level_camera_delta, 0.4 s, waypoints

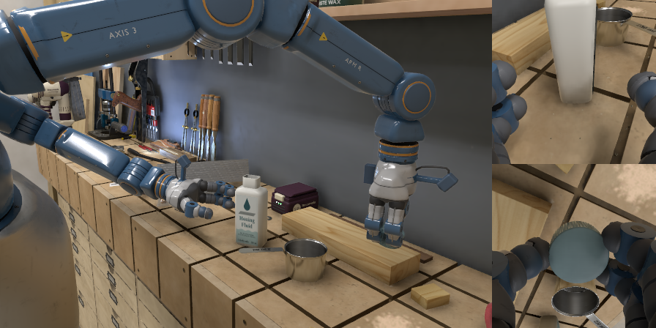R 241 296 679, 0 100 0, -54 0 -84, 31, tips 0 -26 115, 16 28 117, -15 27 117. L -65 347 916, 89 16 -43, -43 0 -90, 79, tips 0 51 116, 15 -50 118, -15 -50 118. Camera 422, 0 27 96, 100 0 0

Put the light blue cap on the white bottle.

R500500500500500500485t500519489i495481491m504482491 L543516478500500500487t500493500i500506500m500507500
